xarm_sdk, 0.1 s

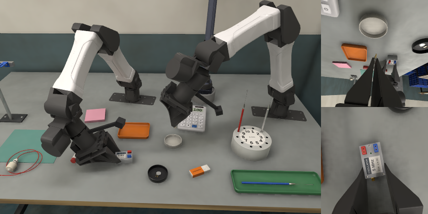R 418 -241 19, -10 46 -88, 96 26 3, 34. L 313 -78 91, 7 -55 -83, 100 9 3, 4. Camera 939 4 589, -81 -17 -57, -19 98 -1
right.set_servo_cartesian([417.5, -241.1, 19.4, 178.1, -27.7, 106.1])
right.set_gripper_position(388)
left.set_servo_cartesian([313.4, -78.2, 90.9, 177.9, 33.9, 93.8])
left.set_gripper_position(42)

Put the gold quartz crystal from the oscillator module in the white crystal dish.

right.set_gripper_position(275)
left.set_servo_cartesian([306.1, -75.4, 73.5, 178.1, 29.2, 93.8])
left.set_gripper_position(21)
